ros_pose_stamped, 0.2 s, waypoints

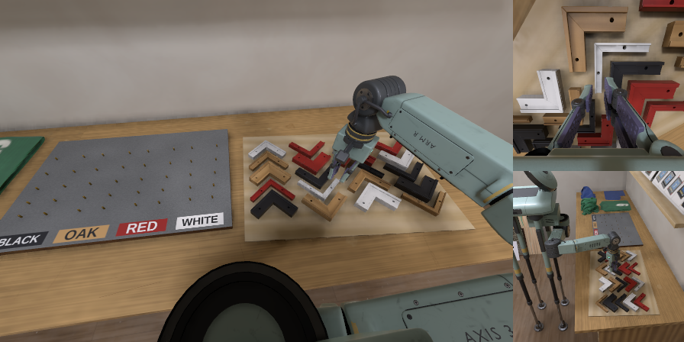R 570 -303 64, 0 0 -100, 76 64 0, 19. Base. Head -8 50. Camera 232 -11 523, 64 -9 -77, -14 -99 0
pose: {position: {x: 0.5700, y: -0.3027, z: 0.0638}, orientation: {x: 0.422, y: 0.907, z: 0.002, w: 0.000}}
gripper: {position: 0.0194}
base: {forward: 0.0000, left: 0.0000, turn_left: 0.000}
head: {pan: -0.141, tilt: 0.872}

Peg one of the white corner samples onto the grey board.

pose: {position: {x: 0.5690, y: -0.3026, z: 0.0588}, orientation: {x: 0.421, y: 0.907, z: 0.001, w: 0.000}}
head: {pan: -0.139, tilt: 0.871}
